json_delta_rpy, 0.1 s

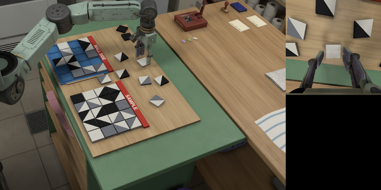R 845 101 52, 0 0 -100, -15 99 0, 56. Base. Camera 192 -1008 1081, 37 61 -70, 89 -45 8

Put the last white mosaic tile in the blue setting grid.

{"arm": {"position": {"x": 0.1, "y": 0.0, "z": -2.5}}}
